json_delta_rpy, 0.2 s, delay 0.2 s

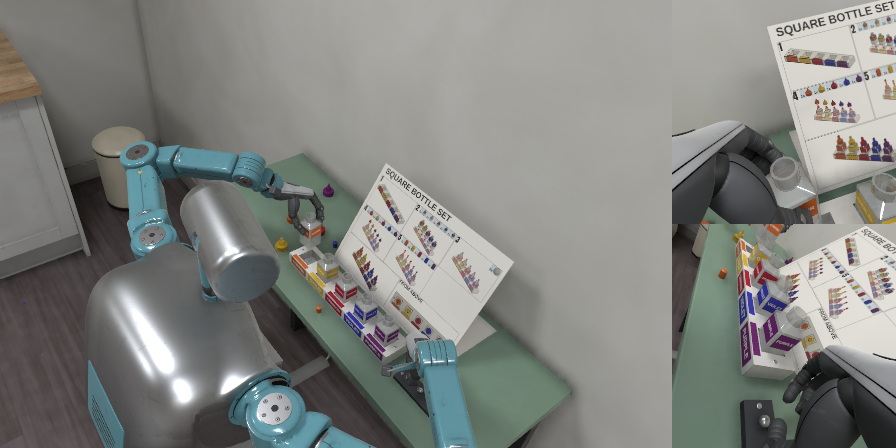R 459 -210 42, 0 0 -100, 64 77 0, 11, tips 18 28 106, 17 65 108, 6 43 74. L 490 231 120, 6 -47 -88, -99 -12 0, 37, tips 16 -21 124, 21 -72 125, 4 -73 125. Base. Camera -148 -657 1092, 47 58 -66, 81 -59 6

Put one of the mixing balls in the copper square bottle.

{"right": {"grip": 0.12}, "left": {"position": {"x": -1.9, "y": -2.7, "z": -8.7}, "rotation": {"roll": 0.1, "pitch": -0.1, "yaw": -1.2}, "grip": 0.23}}
